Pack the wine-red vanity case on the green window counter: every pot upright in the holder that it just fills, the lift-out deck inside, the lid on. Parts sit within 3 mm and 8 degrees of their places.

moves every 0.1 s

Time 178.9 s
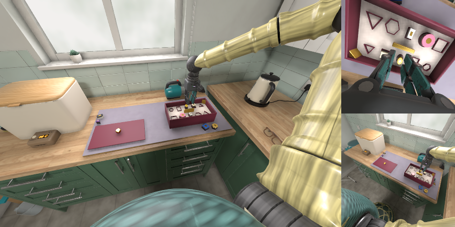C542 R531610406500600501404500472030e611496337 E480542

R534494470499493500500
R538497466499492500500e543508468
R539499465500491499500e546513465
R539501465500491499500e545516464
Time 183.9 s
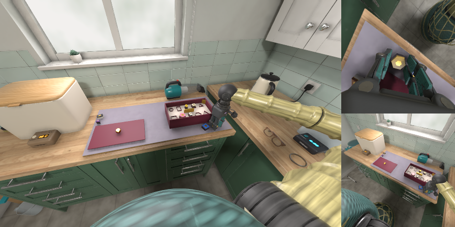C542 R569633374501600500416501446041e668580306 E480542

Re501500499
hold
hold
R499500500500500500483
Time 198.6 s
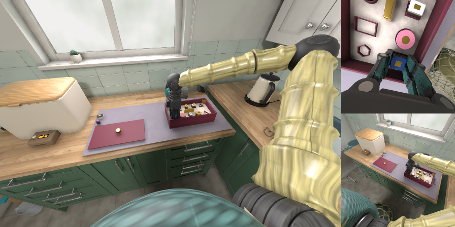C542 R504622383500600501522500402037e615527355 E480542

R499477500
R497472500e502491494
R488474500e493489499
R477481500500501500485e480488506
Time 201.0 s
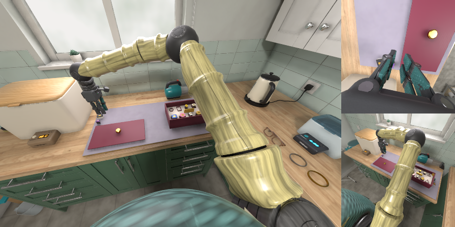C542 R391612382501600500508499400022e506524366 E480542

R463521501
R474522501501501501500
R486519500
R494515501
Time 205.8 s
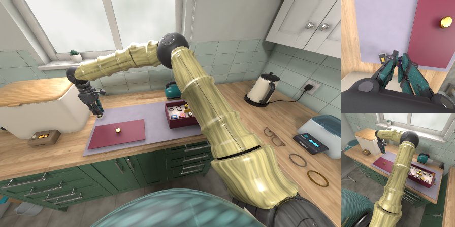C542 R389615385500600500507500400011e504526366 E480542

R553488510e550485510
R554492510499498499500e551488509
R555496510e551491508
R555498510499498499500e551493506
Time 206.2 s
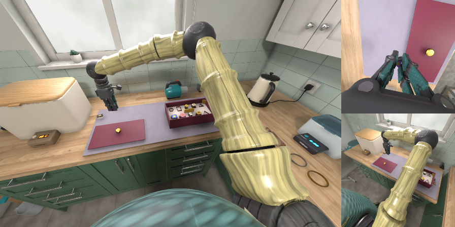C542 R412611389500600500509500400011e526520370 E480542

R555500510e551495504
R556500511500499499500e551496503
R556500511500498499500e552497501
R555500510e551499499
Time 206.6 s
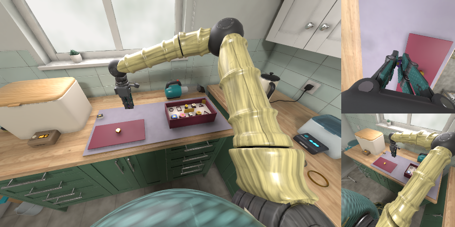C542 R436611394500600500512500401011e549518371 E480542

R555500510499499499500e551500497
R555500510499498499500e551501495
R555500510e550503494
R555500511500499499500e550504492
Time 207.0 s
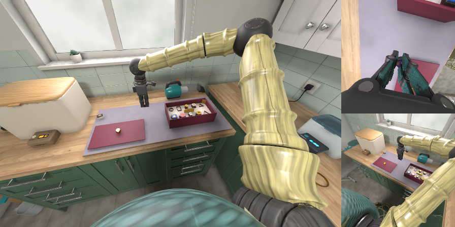C542 R460610398500600500514500401011e572518369 E480542

R555500510500498500500e550505490
R555500510e549507488
R555500510500499499500e547508487
R554500510500498499500e546508485
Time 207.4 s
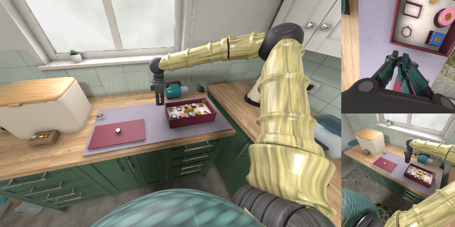C542 R484610403500600500516500401011e594522364 E480542

R554500510e545510484
R555500510500499499500e545512482
R555500510500498499500e543513481
R554500510e541514480
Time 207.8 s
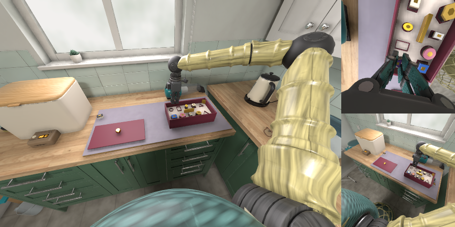C542 R508611408500600500519500402011e614527356 E480542

R554499510500499499500e540515479
R554500510500499499500e538516479
R555500511500499499500e536517478
R554500511500499499500e533518478
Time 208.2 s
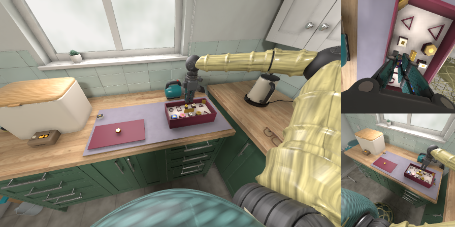C542 R529611412500600500520500402011e631534346 E480542

R547500509500499499500
R539499507500499499500
R527499505500499499500
R518499504
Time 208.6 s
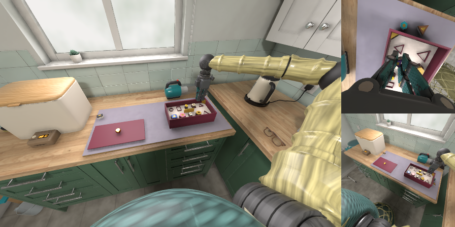C542 R548610416500600500522500402011e641540339 E480542

R511499503
R507499501
R503499500
hold
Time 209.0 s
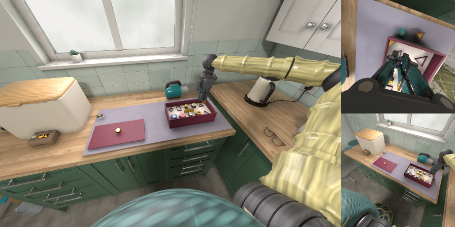C542 R553610417501600500522500402011e643541337 E480542

hold
hold
hold
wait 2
R498499499
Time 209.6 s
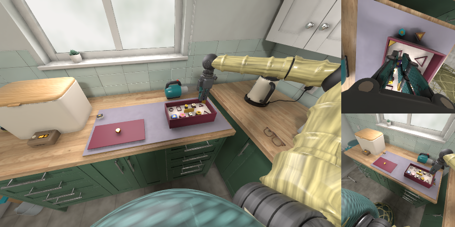C542 R553610417501600500522500402011e643541337 E480542

hold
hold
hold
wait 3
R498508500500499500500
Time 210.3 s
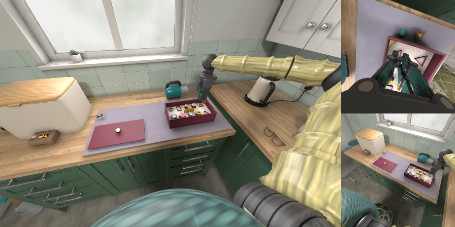C542 R553610417501600500522500402011e643541338 E480542

R497517501
R498522502500499500500e499509505
R499521501
R500517499
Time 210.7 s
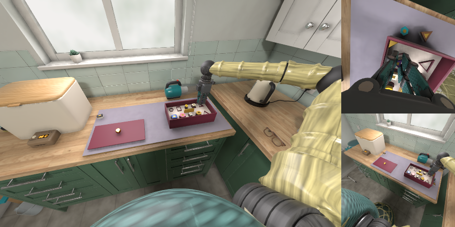C542 R552619417501600500523499403011e642543339 E480542

R500511499501500500500
R499507499
R499505499
hold
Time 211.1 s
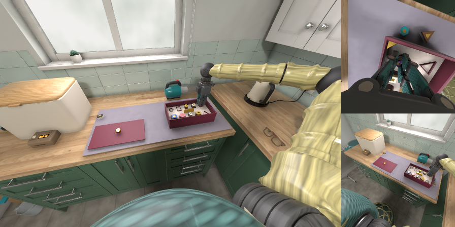C542 R552622417501600501523501403011e642544340 E480542

R499505500
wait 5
R498501500
R498498500
R498495500
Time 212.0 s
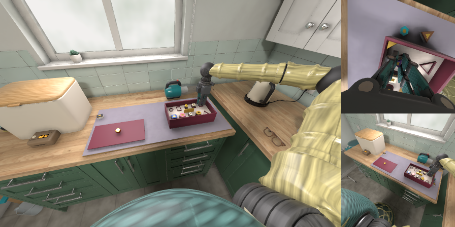C542 R552622417501600500523500403011e642544339 E480542

R499494500
R500496500
R500498500
hold
hold
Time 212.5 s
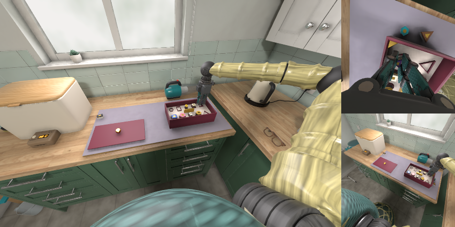C542 R552620417501600500523500403011e642544339 E480542

R499499499
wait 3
R501500498
R502500497
R502502497500501500500
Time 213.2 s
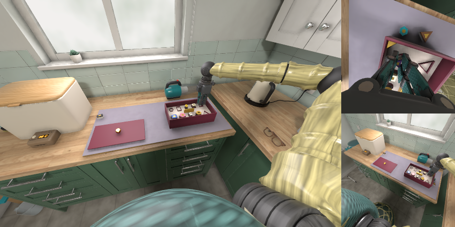C542 R553620417501600500523500403011e643544339 E480542

R501503499
R499504500
R499504500
R500504499
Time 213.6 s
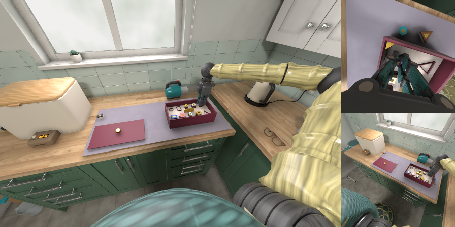C542 R553622416501600500523500403011e643544339 E480542

R500503499
hold
hold
hold
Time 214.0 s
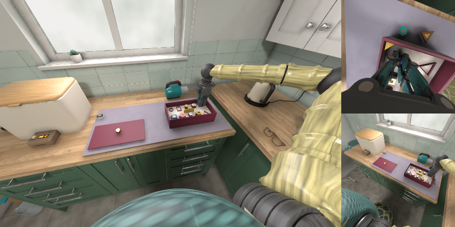C542 R553623416501600500523500403011e643545339 E480542

R499499500500500500510
R499499500500500500509
hold
hold
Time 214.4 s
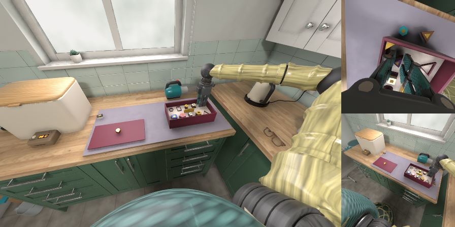C542 R553623417501600500523500403021e643544339 E480542

hold
hold
hold
hold
R500493499
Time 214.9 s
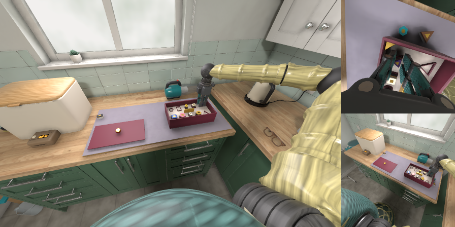C542 R553622416501600500523500403020e643544339 E480542

R500486499
R499478500500499500500
R501473500500498500500e501496497
R508475502500497500500e505500494
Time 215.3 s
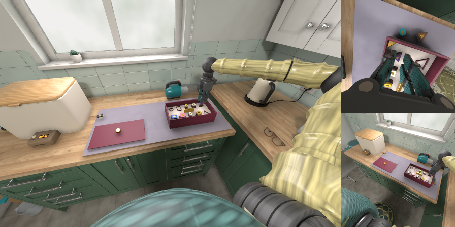C542 R554613417500600500525500403020e644543338 E480542

R517481506500495500510e507503493
R527489510500492500500
R534495512500491500500
R533501511500492500500
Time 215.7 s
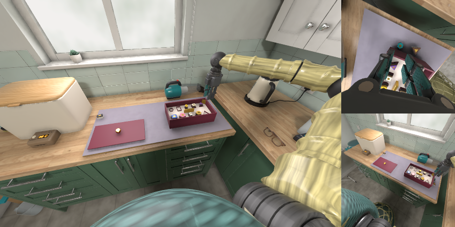C542 R566609421500600500535501406030e648545333 E480542

R527505509500493499500
R517508506500495499500
R508508503500497499500
R503507501
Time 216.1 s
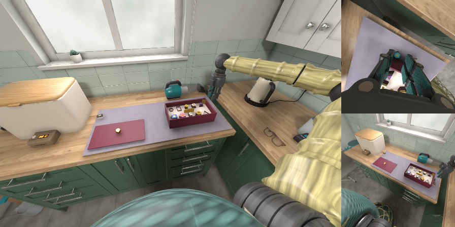C542 R573612424500600500541500409030e650548331 E480542

R501506500
hold
hold
hold
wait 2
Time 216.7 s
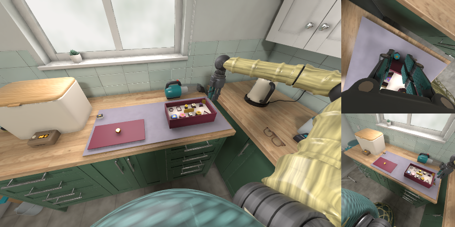C542 R573613424501600500541500409030e651548331 E480542

hold
R499507499
R499516499
R499526499e501510502
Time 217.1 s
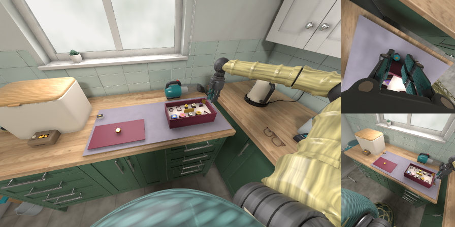C542 R573618424501600500541500409030e650549332 E480542

R499531499
R500530499
R500523500
R499515499
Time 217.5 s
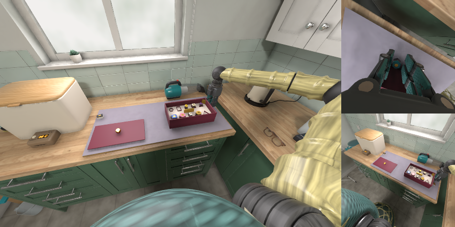C542 R573630424501600500541500409030e650552333 E480542

R499511499
R500507500
R500505500
hold
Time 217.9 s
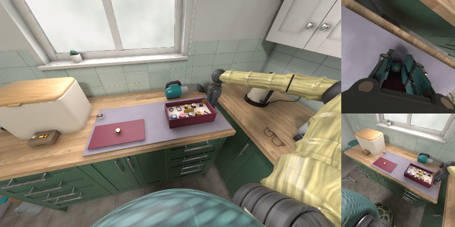C542 R573633424501600500541500409030e650553333 E480542

hold
R499499499500499500483
hold
R499499499500500500500
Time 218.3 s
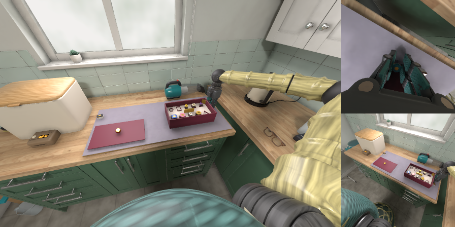C542 R573633424501600500542500409021e650553333 E480542

hold
hold
R500500500
R500500500500500500490
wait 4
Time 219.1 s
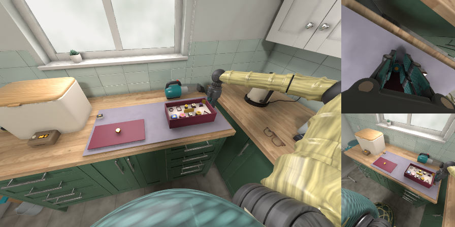C542 R573633424500600500542500409020e650553333 E480542

R499492500
R499483500
R499472499
R499464499
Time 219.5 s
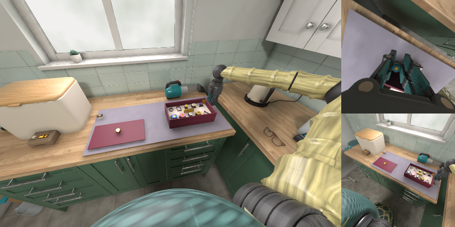C542 R573625424500600500542500409020e650552332 E480542

R499458500e501495497
R498457500e500493498
R491465497500501500500
R481475495500502500500
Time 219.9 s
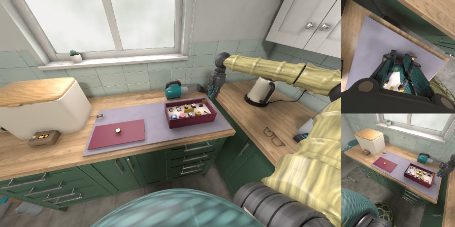C542 R572610423500600501541501409020e650548331 E480542

R467486492500503499500
R455492489500503499500
R449497487500504500500
R448498486499504501500e477484519
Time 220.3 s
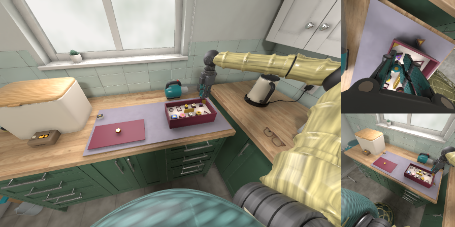C542 R552606418501600501536500407020e643540337 E480542

R447499486499504501500e475485520
R447500487500505501500e473485520
R447500486500505501500
R446499486500505501500
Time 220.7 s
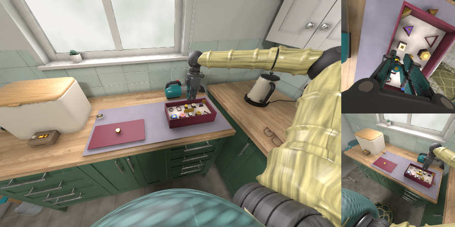C542 R529606412501600500529500404020e631533346 E480542

R446499486500504501500e465482520
R448500486500504500500e465485519
R455502488500504501500e468489517
R463504491500503501500e474492514
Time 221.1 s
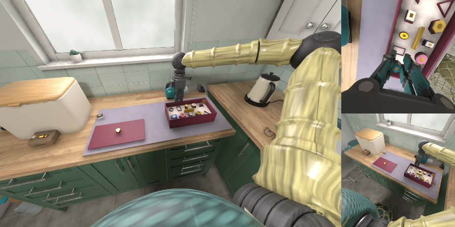C542 R509606407501600500524500403020e616525354 E480542

R475506494e482496510
R486508496e490500506
R494508498
R497506499
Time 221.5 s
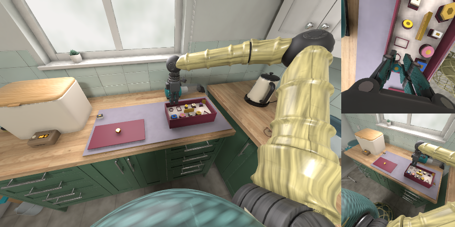C542 R503610405500600500523500403020e610524357 E480542

R499504500500501500500
R499501500
hold
hold
hold
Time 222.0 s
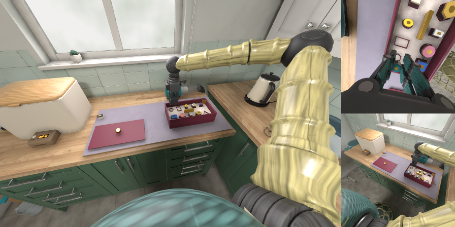C542 R503610405500600500522500403020e610525358 E480542

hold
hold
R499508499500499500500
R499517499
R499522500500499500500
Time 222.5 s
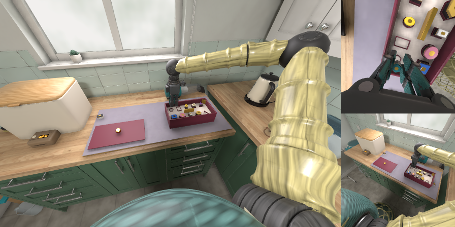C542 R503615405501600500523500403020e609526358 E480542

R499522500e499510505
R500518499
R500511500
R500506499
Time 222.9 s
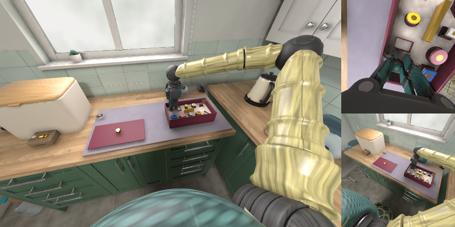C542 R503622405500600500524500403020e608528360 E480542

R500505499
hold
hold
hold
R499499499500500500510
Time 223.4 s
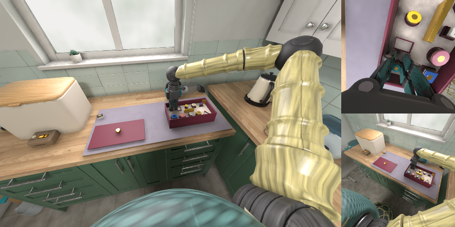C542 R503623405500600500524500403020e608529360 E480542

R499499499500500500509
hold
R500500500
hold
hold
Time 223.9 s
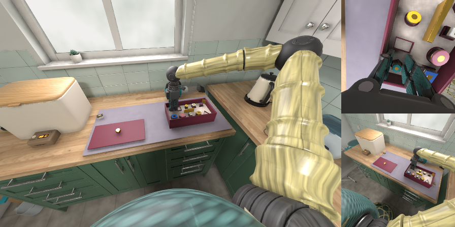C542 R503623405500600500524500403030e608529360 E480542

hold
R499493499
R499485499
R500476500e504493495
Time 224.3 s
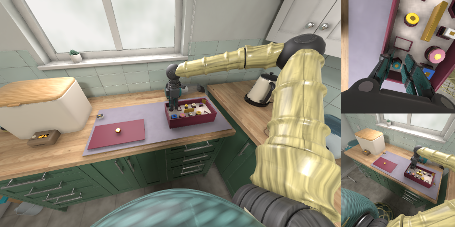C542 R503619405500600500524500403030e609527360 E480542

R503472500e507493493
R512475500500501500500e513495490
R523482500500502500500e521501487
R536489501500503500500
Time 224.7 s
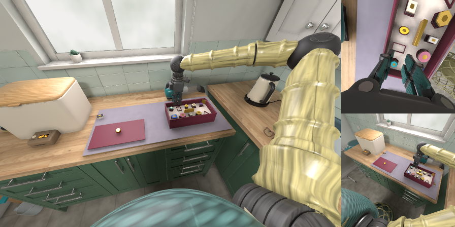C542 R510609406500600500522500402030e615526355 E480542

R546495501500503500500
R551498501500503500500e541515476
R552500501500504499500e540519476
R553500501500504499500e537521475
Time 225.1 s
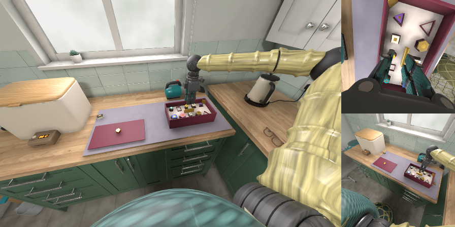C542 R532609406500600501516501401030e632533345 E480542

R552500501500504499500e536521473
R552500501500504499500e534523473
R552500502500504499500e533526473
R552500502499503499500
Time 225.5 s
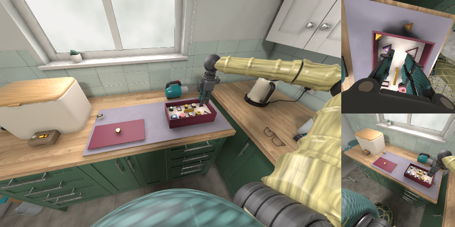C542 R555608407500600501511501401030e648543333 E480542

R551500501499503499500
R543503501500503499500
R534505501500502499500
R522507501500502499500
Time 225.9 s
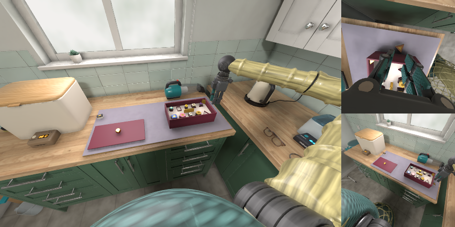C542 R573610408499600500507500400030e658554323 E480542

R512509500
R505509500
R501506500
R500503500
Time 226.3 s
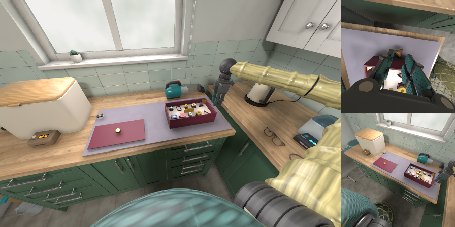C542 R575613408500600500506500400030e659556321 E480542

hold
hold
R499499499
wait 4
R500507499
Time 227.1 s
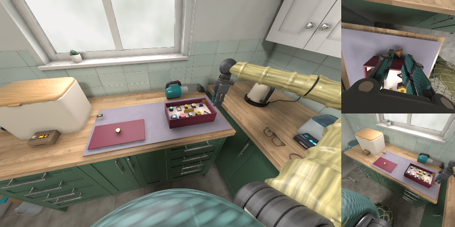C542 R575613408500600500506500400030e659557321 E480542

R500516498
R500525498
R500530499
R499528499
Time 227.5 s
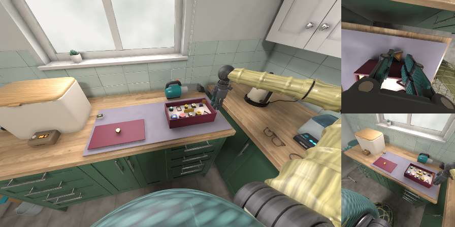C542 R576624408500600500506500400030e659559321 E480542

R499523499
R499516499
R500511499
R499507499
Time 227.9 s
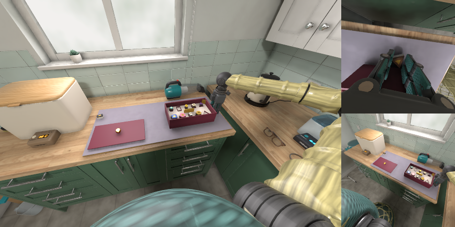C542 R576632407500600500506500400030e659560322 E480542

R499505499
hold
hold
R500499500500500500484
